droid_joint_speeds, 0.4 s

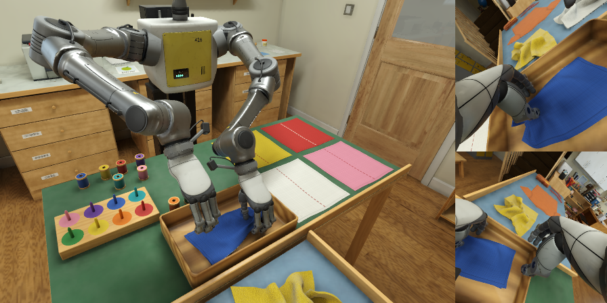R joints 91 61 -100 73 -94 41 -141, 773 -299 905, 0 0 -100, 100 -1 0, 56, tips 13 15 134, 25 86 135, 6 87 135, -11 87 131. L joints 85 4 -97 54 56 -56 85, 778 -144 791, 0 0 -100, -100 1 0, 36, tips 14 -25 134, 25 -77 136, 6 -77 135, -11 -77 131. Torso joints 645. Base. Camera 1156 -494 1360, -69 47 -55, 55 84 4

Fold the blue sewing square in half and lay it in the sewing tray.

[0.00, 0.00, 0.00, 0.00, 0.00, 0.00, 0.00, 0.46, 0.000, 0.000, 0.000, 0.000, 0.000, 0.000, 0.000, 0.000, 0.000, 0.000, 0.000, 0.000, 0.07, 0.08, 0.07, 0.12, 0.03, -0.08, -0.02, 0.65, 0.000, 0.000, 0.000, 0.000, 0.000, 0.000, 0.000, 0.000, 0.000, 0.000, 0.000, 0.000, 0.000, 0.000, 0.000, 0.000]
